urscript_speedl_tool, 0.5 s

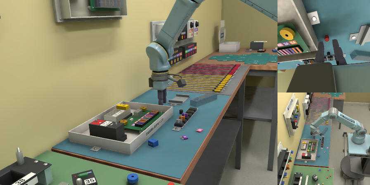R 69 307 941, 0 100 0, 47 0 88, 22. Base. Camera 342, -2 27 96, 100 6 0

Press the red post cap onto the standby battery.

speedl(in_tool([0.000, 0.003, 0.041, 0.00, 0.00, 0.00]), a=5)
rq_move(178)
set_base([0.000, 0.000, 0.000])
